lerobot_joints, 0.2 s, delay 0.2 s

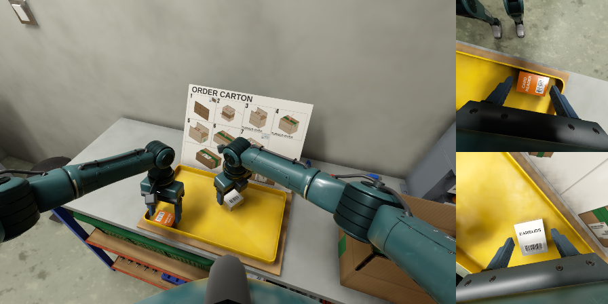R joints 56 4 -74 52 54 -72 7, 541 -9 54, 10 8 -99, 65 -76 0, 75. L joints 59 26 -85 66 74 -85 -156, 468 189 51, -25 7 -97, 28 96 0, 75. Torso joints 485. Base. Head 0 44. Camera 111 0 656, 72 0 -70, 0 -100 0
{"right_j1.pos": 55.6, "right_j2.pos": 3.6, "right_j3.pos": -73.8, "right_j4.pos": 52.3, "right_j5.pos": 53.7, "right_j6.pos": -71.9, "right_j7.pos": 7.0, "right_grip.pos": 68, "left_j1.pos": 59.4, "left_j2.pos": 26.4, "left_j3.pos": -84.8, "left_j4.pos": 66.0, "left_j5.pos": 74.4, "left_j6.pos": -84.7, "left_j7.pos": -155.8, "left_grip.pos": 68, "t1.pos": 484.7, "forward.pos": 0.0, "left.pos": 0.0, "turn_left.pos": 0.0, "pan.pos": -0.1, "tilt.pos": 44.1}

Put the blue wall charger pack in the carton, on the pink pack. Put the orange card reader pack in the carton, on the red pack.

{"right_j1.pos": 55.4, "right_j2.pos": 2.5, "right_j3.pos": -75.8, "right_j4.pos": 49.1, "right_j5.pos": 54.9, "right_j6.pos": -69.0, "right_j7.pos": 6.2, "right_grip.pos": 68, "left_j1.pos": 58.2, "left_j2.pos": 25.3, "left_j3.pos": -85.1, "left_j4.pos": 63.5, "left_j5.pos": 73.8, "left_j6.pos": -83.0, "left_j7.pos": -156.9, "left_grip.pos": 68, "t1.pos": 485.2, "forward.pos": 0.0, "left.pos": -0.1, "turn_left.pos": 0.0, "pan.pos": 0.0, "tilt.pos": 44.0}
